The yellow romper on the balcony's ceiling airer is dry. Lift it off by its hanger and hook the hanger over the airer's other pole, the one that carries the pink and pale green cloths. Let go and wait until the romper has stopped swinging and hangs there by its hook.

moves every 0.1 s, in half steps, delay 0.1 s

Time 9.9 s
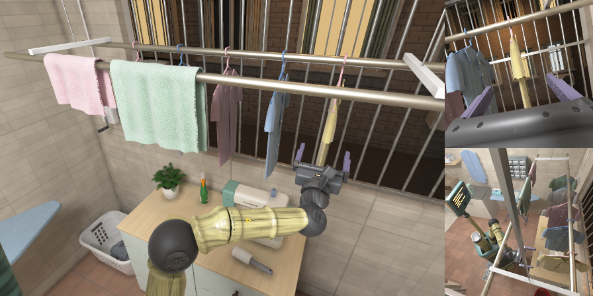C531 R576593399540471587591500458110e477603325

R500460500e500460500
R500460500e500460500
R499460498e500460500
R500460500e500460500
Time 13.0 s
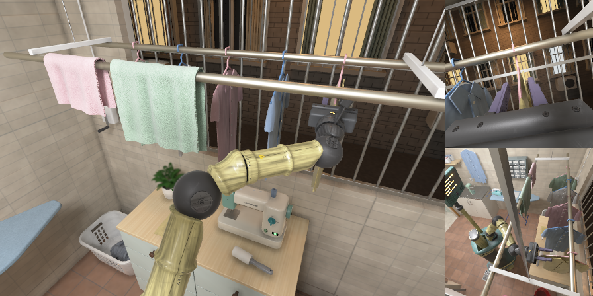C531 R585561420540471587591500458038e489585341

hold
hold
hold
hold
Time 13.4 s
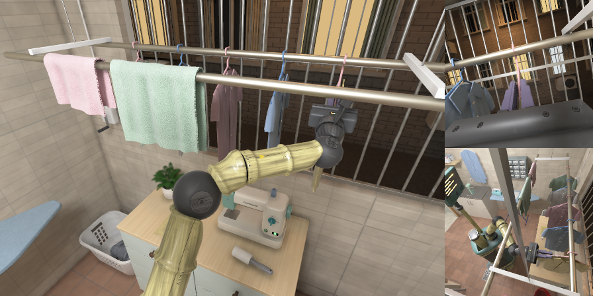C531 R585561420540471587591500458009e488585341

hold
hold
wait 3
R500496500
R500492500
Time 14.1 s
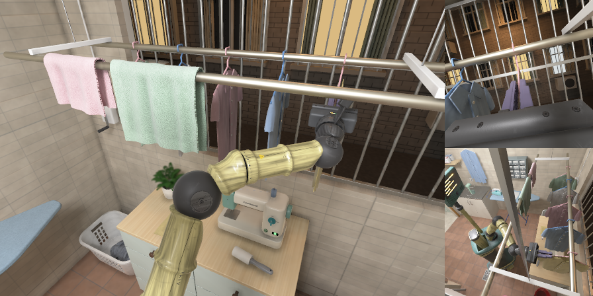C531 R585561420540471587591500458007e488585341

R500488500
R500486500
R501484504
R503484509
